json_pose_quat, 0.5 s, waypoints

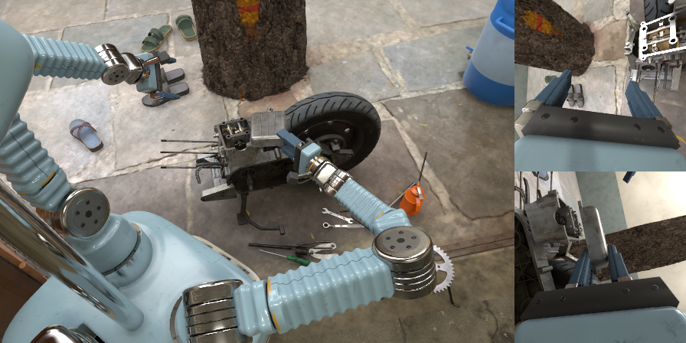R 559 -20 435, 26 97 -1, 8 -1 100, 29. L 507 321 541, 71 0 -70, -61 -51 -61, 94. Camera -25 -406 1238, 45 38 -81, 57 -82 -6
{"right": {"position": [0.559, -0.020, 0.435], "rotation": [0.065, 0.122, 0.700, 0.701], "gripper": 0.029}, "left": {"position": [0.507, 0.321, 0.541], "rotation": [0.191, -0.801, 0.459, -0.334], "gripper": 0.094}}

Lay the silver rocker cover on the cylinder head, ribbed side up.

{"right": {"position": [0.570, 0.087, 0.430], "rotation": [-0.021, 0.044, 0.704, 0.708], "gripper": 0.000}}
